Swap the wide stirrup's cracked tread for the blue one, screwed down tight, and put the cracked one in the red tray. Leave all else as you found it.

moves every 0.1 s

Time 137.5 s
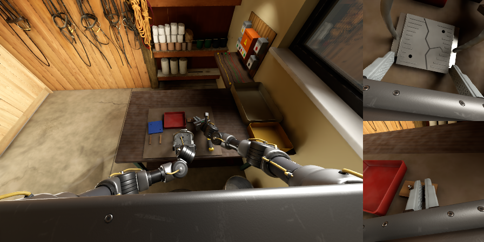C555 R527694394463545581591500542008e584625297 L506697339497582557600500506110e446638269 E498555

L500501502
hold
hold
hold
R500501500 L500500500500500500460
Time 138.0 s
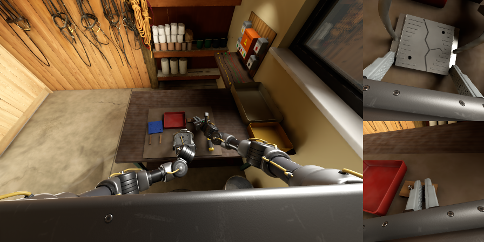C555 R527694394463545581591500542008e584625297 L506697339497582558600500506110e446638269 E498555

R500502500 L500500500500500500460
R500503500 L500500500500500500460
R500504500 L500500500500500500460
R500504500 L500500500500500500490
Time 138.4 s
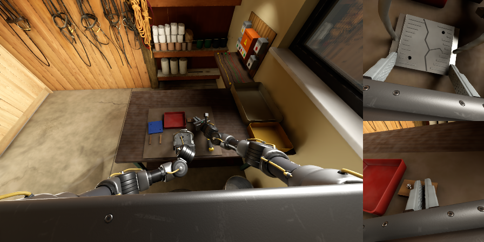C555 R527695394463545581591500542008e582625297 L506697340497582558600500506101e446638269 E498555

R500503500 L500500500500500500490
L500500500500500500490
hold
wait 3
R500501500499500499513 L500499500
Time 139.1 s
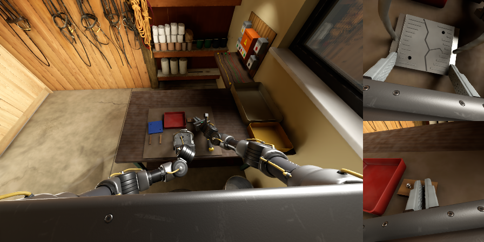C555 R527696394463545581591500542008e581625297 L506697340497582558600500506101e446638269 E498555

L500497499
R500501500500500500500 L500495497
L500493494
R500499500 L500491486
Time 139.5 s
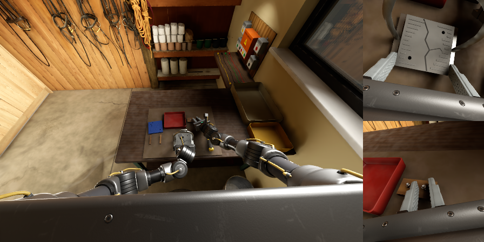C555 R527696394463546581591500542021e581625297 L506695337497582557600500506101e445637269 E498555

L501490478
L499492471500501500500
L497493466500502500500
R500498498 L489496466500506500500e477496512
